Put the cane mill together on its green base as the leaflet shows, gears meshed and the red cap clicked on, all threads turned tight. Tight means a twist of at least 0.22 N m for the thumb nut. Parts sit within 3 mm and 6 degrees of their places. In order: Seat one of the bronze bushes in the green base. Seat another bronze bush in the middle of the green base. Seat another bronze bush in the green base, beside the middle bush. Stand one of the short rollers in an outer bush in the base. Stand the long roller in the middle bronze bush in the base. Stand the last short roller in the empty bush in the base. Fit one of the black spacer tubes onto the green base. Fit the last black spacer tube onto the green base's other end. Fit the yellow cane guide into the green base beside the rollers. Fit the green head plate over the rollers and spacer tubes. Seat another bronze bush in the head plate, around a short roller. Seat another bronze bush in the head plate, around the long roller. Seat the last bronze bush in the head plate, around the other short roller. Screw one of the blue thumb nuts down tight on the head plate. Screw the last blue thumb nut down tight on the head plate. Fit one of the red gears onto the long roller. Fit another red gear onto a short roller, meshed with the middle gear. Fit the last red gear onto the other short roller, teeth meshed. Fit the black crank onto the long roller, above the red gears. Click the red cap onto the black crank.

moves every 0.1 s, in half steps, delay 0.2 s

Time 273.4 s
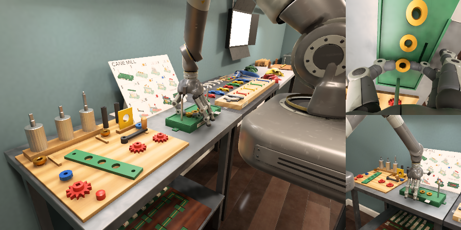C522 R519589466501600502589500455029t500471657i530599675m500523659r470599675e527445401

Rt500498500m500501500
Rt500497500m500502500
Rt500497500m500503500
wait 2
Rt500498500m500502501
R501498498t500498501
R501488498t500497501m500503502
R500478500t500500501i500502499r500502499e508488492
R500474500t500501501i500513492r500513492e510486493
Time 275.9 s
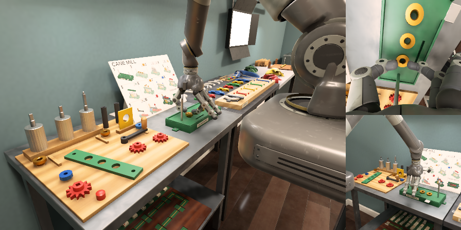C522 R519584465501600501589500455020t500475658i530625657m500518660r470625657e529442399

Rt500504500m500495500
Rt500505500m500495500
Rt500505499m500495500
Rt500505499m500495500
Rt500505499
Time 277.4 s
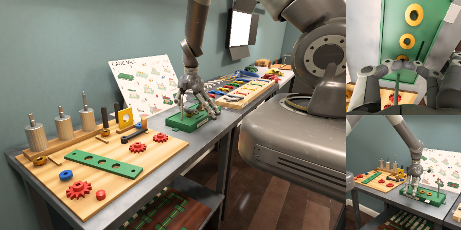C522 R520584465501600501589500455000t500488658i530620661m500507660r470620661e529442399

R502500501i500495504r500495504
R502500501i500495503
Ri500498501r500498501
R500502500t500501499i500499501m500497498
R500504500i500498501r500499500
R500510500r500498501
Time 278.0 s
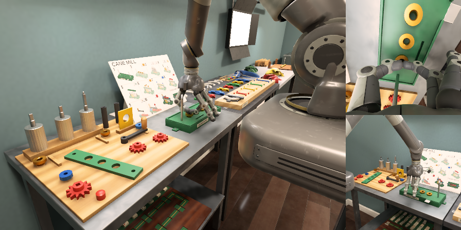C522 R520585465501600501589500455000t500487658i530612667m500507660r470614666e529442399

R500518500498500499500t500505497i500499500m500492495r500499501
R501524498t500513492i500501500m500479486r500499501
R502528499498500501500t500520487i500496503m500469476r500495503
R502530499t500521487i500492505m500468475r500493505
R501530498t500520488i500493504m500469477r500492505
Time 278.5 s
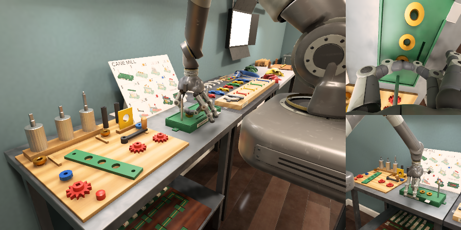C522 R520587465501600501589500455000t500489656i530611667m500506658r470612667e528443400

R501532498t500519489i500494504m500469478r500492505
Ri500493503m500469479r500495502
Rr500496502
Rr500497501
Ri500496502r500495502
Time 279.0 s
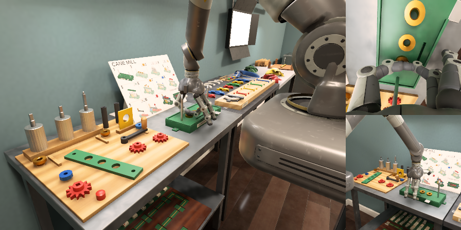C522 R520588465500600501589501455000t500490654i530602673m500506656r470601674e529444401

R501526498t500516491i500500501m500473482r500499500
R501516498t500504498i500512494m500489494r500512494
R501496498t500490503i500517490m500510502r500520488
R501470498t500485504i500517489m500517504r500523484
R500454500i500516489m500516504r500517487
R500460500i500513490
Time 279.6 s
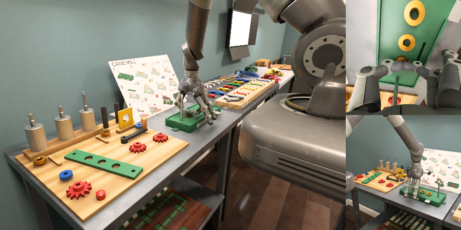C522 R520587465500600500589500455000t500488654i530606671m500507656r470608670e529444401

R500478500
Rm500502500
R500498500
hold
hold
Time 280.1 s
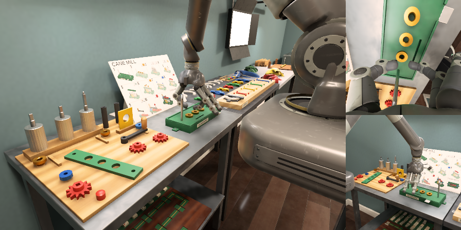C522 R520579465500600500589500455024t500475657i530624658m500522660r470625657e531439397

Rt500498503m500503503
Rt500485514m500517513
Rt500463521m500541520
Rt500447517m500552516
Rt500448506m500545506
Rt500466498m500530498
